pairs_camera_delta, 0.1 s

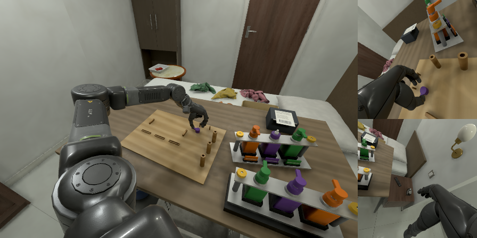R 489 242 2, 3 78 62, 81 -38 45, 96, tips 15 -12 123, 21 106 124, 4 106 125, -13 107 122, -28 104 102. L 94 31 748, 3 78 62, -96 19 -18, 33, tips 15 -23 124, 24 -71 125, 6 -71 125, -10 -40 66, -22 -39 60. Base. Head 54 37. Camera 1397, -3 -78 -62

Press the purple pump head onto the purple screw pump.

R: position x=+0 y=+0 z=+0 thumb thumb_x=+0 thumb_y=+0 thumb_z=+0 | L: position x=+2 y=+0 z=+1 grip=-1 thumb thumb_x=+0 thumb_y=+0 thumb_z=+0 index index_x=+0 index_y=+0 index_z=+0 middle middle_x=+0 middle_y=+0 middle_z=+0 ring ring_x=+0 ring_y=+0 ring_z=+0 little little_x=+0 little_y=+0 little_z=+0 | base forward=+0 left=+0 turn_left=+0.0
